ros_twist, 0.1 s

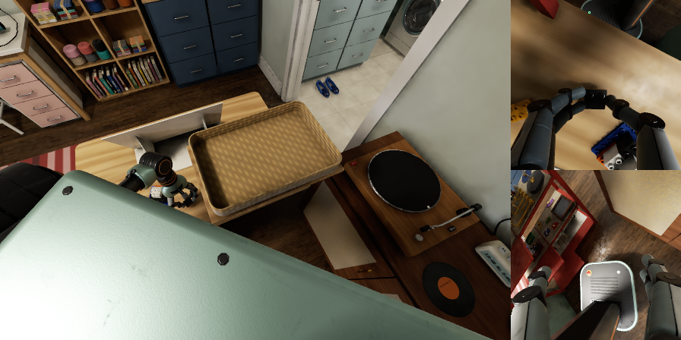R 171 -175 765, 48 34 -81, -1 -92 -39, 126, tips 0 -75 146, 12 74 147, -12 74 147. L 281 379 879, -8 -18 -98, -92 39 0, 27, tips 0 21 145, 12 -22 146, -12 -23 146. Base. Camera 112 25 1669, 44 17 -88, 37 -93 0

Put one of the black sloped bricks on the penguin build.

right_twist: {linear: {x: 0.000, y: 0.000, z: 0.000}, angular: {x: 0.00, y: 0.00, z: 0.00}}
right_gripper: {position: 0.126}
right_thumb: {thumb_x: 0.000, thumb_y: 0.000, thumb_z: 0.000}
right_index: {index_x: 0.000, index_y: 0.000, index_z: 0.000}
right_middle: {middle_x: 0.000, middle_y: 0.000, middle_z: 0.000}
left_twist: {linear: {x: 0.068, y: 0.074, z: 0.067}, angular: {x: 0.93, y: -0.99, z: 0.33}}
left_gripper: {position: 0.012}
left_thumb: {thumb_x: 0.000, thumb_y: 0.000, thumb_z: 0.000}
left_index: {index_x: 0.000, index_y: 0.000, index_z: 0.000}
left_middle: {middle_x: 0.000, middle_y: 0.009, middle_z: 0.001}
cmd_vel: {linear: {x: 0.000, y: 0.000}, angular: {z: 0.00}}
